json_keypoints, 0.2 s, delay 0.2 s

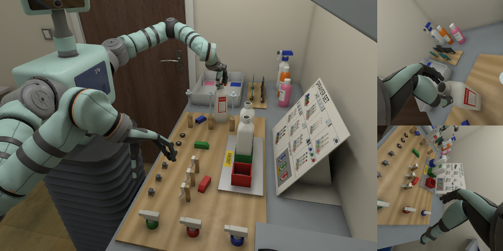R 430 -321 271, 28 -20 -94, 57 82 -1, 81, tips 13 -10 103, 20 89 104, 6 90 105. L 492 359 196, 0 0 -100, -35 -94 0, 40, tips 13 -13 105, 20 -65 106, 5 -66 105. Base. Camera 635 -724 647, -24 82 -52, 97 24 -5
{"right": {"points": [396.3, -297.0, 383.5, 400.7, -362.3, 271.0, 458.5, -279.9, 270.5], "thumb": [12.7, -10.4, 103.3], "index": [19.8, 88.9, 104.3], "middle": [5.5, 89.6, 105.3]}, "left": {"points": [492.2, 359.5, 316.3, 481.7, 331.0, 196.4, 502.5, 387.7, 196.3], "thumb": [12.7, -12.7, 104.6], "index": [19.8, -65.4, 105.6], "middle": [5.3, -65.9, 105.2]}, "base": [0.0, 0.0, 0.000]}

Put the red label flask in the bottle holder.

{"right": {"points": [396.2, -297.0, 383.6, 400.7, -362.2, 271.1, 458.4, -279.8, 270.6], "thumb": [12.6, -10.3, 103.3], "index": [19.8, 89.0, 104.3]}, "left": {"points": [492.2, 359.6, 316.6, 483.5, 336.1, 196.6, 500.6, 382.7, 196.5], "thumb": [12.7, -18.7, 104.6], "index": [19.8, -60.4, 105.6], "middle": [5.3, -60.9, 105.2]}}
